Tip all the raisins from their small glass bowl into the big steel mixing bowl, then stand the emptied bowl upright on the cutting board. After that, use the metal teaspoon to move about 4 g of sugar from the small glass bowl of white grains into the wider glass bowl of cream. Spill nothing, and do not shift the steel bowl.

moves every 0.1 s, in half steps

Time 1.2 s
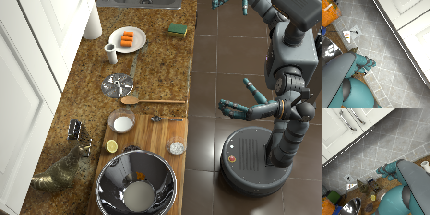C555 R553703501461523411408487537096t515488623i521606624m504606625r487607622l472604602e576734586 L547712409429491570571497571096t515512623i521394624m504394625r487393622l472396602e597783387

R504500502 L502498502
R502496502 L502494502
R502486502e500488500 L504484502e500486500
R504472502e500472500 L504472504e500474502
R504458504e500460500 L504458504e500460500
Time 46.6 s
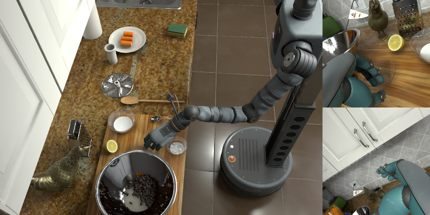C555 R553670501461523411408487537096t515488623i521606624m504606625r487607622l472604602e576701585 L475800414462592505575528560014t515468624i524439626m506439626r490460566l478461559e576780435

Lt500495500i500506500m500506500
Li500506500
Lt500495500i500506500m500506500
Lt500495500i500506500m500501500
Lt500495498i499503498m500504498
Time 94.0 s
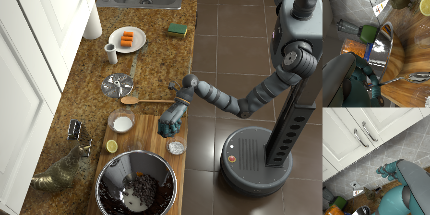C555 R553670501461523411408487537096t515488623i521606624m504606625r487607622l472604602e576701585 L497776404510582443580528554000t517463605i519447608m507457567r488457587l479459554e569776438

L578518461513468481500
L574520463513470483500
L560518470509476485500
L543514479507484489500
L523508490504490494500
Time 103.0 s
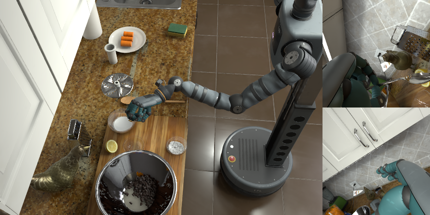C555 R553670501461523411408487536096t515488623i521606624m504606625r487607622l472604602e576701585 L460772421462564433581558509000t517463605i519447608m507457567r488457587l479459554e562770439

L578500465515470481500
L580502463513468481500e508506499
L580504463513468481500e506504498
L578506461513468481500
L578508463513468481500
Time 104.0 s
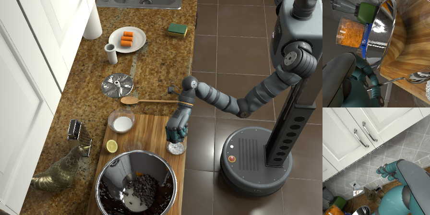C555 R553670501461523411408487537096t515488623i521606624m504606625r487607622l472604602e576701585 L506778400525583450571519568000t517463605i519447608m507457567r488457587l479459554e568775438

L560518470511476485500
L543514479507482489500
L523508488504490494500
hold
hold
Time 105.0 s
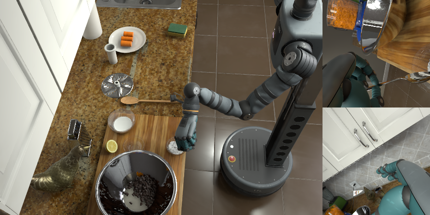C555 R553670501461523411408487537096t515488623i521606624m504606625r487607622l472604602e576701585 L514783396535583457565512575000t517463605i519447608m507457567r488457587l479459554e571777436

L502532500
L504528500
L502524500502500500500
L500520500506500502500
L496516496514498507500
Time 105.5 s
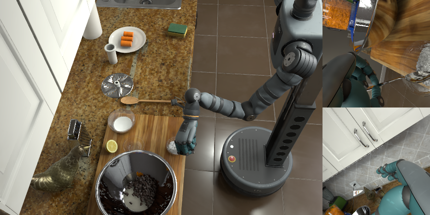C555 R553670501461523411408487537096t515488623i521606624m504606625r487607622l472604602e576701585 L514790396534584458566511575000t517463605i519447608m507457567r488457587l479459554e574779437

L494516494521496511500
L491514493521500513500
L491512493517504515500
L491510493513506519500
L491510493512508523500e523512482
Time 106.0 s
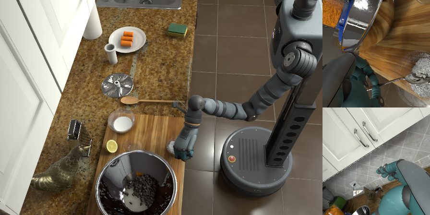C555 R553670501461523411408487537096t515488623i521606624m504606625r487607622l472604602e576701585 L510795395520594474566507575000t517463605i519447608m507457567r488457587l479459554e575780437

L494510494506514526500e537518480
L494506494498516528500e545522489
L496502496494518532500
L498500500492518533500
L500500500492516533500
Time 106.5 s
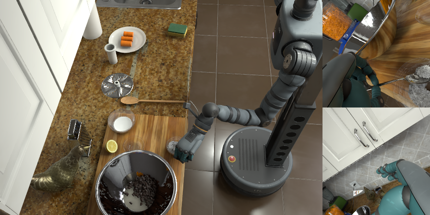C555 R553670501461523411408487537096t515488623i521606624m504606625r487607622l472604602e576701585 L507796393488595470572529563000t517463605i519447608m507457567r488457587l479459554e588786433

L500502500492516533500
L500502500492516533500
L500502498492516533500
L502502498492514535500e558506494
L502502498494512536500e555502484
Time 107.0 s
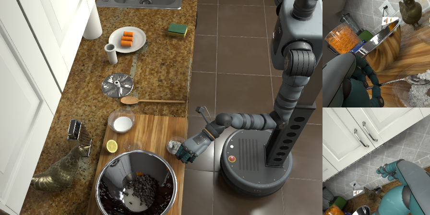C555 R553670501461523411408487537096t515488623i521606624m504606625r487607622l472604602e576701585 L505796393455583468567555550000t517463605i519447608m507457567r488457587l479459554e605789432

L502502498500512534500
L504504500506510530500
L510506501517504521500
L514506501529498512500
L514492499530498506500
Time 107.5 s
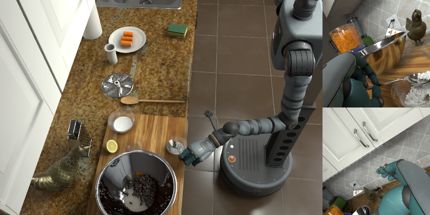C555 R553670501461523411408487537096t515488623i521606624m504606625r487607622l472604602e576701585 L506798393438576479557561555000t517463605i519447608m507457567r488457587l479459554e614790431

L516478497524498500500
L514472499516498499500
L512474501512500497500
L506482502
hold
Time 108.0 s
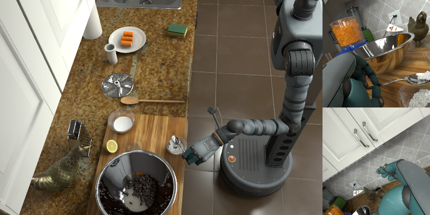C555 R553670501461523411408487537096t515488623i521606624m504606625r487607622l472604602e576701585 L508792393439579491557552564000t517463605i519447608m507457567r488457587l479459554e615788426

hold
hold
hold
L487498509
L469498516
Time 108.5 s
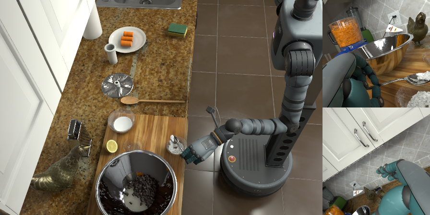C555 R553670501461523411408487537096t515488623i521606624m504606625r487607622l472604602e576701585 L507792393439579490557552563000t517463605i519447608m507457567r488457587l479459554e613788427

L457498523
L454498525e453500509
L456498525502502500500e452496507
L455498523e453496513
L456498525
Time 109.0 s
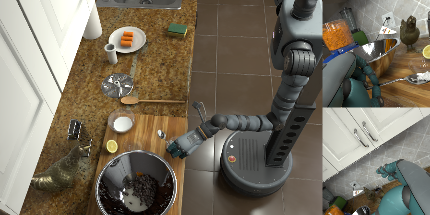C555 R553670501461523411408487537096t515488623i521606624m504606625r487607622l472604602e576701585 L494792400439579492558551563000t517463605i519447608m507457567r488457587l479459554e601788430

L456498527
L456498525500502498500
L454496525
L455496523
L456498525e456486507
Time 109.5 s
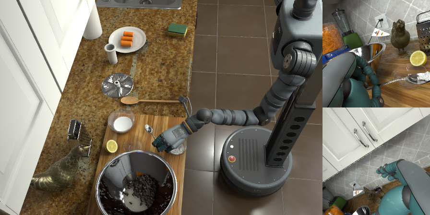C555 R553670501461523411408487537096t515488623i521606624m504606625r487607622l472604602e576701585 L481792406440580492559551563000t517463605i519447608m507457567r488457587l479459554e588786435

L456498525e460482495
L455496523502502500500
L455498523
L456498525e455478511
L456498527e456476503
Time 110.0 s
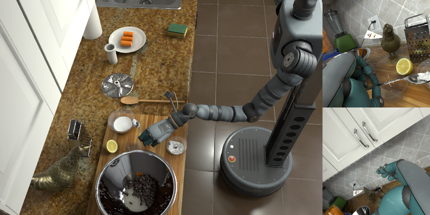C555 R553670501461523411408487537096t515488623i521606624m504606625r487607622l472604602e576701585 L466792414440580494560550563000t517463605i519447608m507457567r488457587l479459554e577781436

L455496523
L455496523500502500500
L458494525496502498500e456466509
L467490520484502497500e462468501
L477484516474502496500e470474504
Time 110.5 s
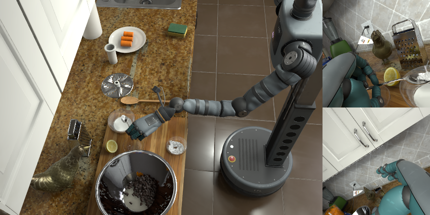C555 R553670501461523411408487537096t515488623i521606624m504606625r487607622l472604602e576701585 L455791419441580490561552559000t517463605i519447608m507457567r488457587l479459554e566774438

L489484513468504494500
L497482510463504492500
L501482508463504492500
L499482508463504492500
L499484508463504492500
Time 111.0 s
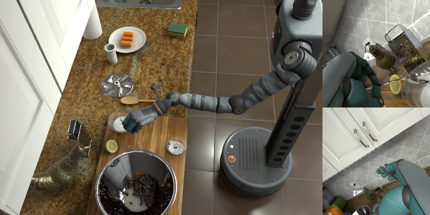C555 R553670501461523411408487537096t515488623i521606624m504606625r487607622l472604602e576701585 L453786421447576463568565535000t517463605i519447608m507457567r488457587l479459554e563771439

L497484512463506492500
L495484516463508492500
L493484518465508490500
L493484518465508490500
L493482518465510490500
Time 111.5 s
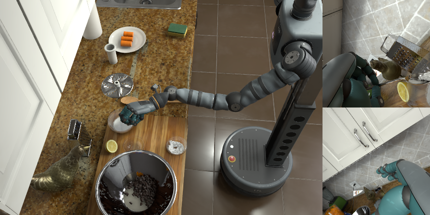C555 R553670501461523411408487537096t515488623i521606624m504606625r487607622l472604602e576701585 L450782425449564442575565507000t517463605i519447608m507457567r488457587l479459554e560768440

L495484516465510490500
L495484516465508490500
L495488514469508492500
L497488512476508494500
L500492506486504497500
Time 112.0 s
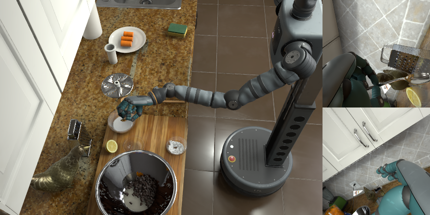C555 R553670501461523411408487537096t515488623i521606624m504606625r487607622l472604602e576701585 L448778428449551430580558484000t517463605i519447608m507457567r488457587l479459554e558766441

L504494500498500500500
L509484491512496503500
L517470483524490506500
L534468476526482504500
L552476474522476497500
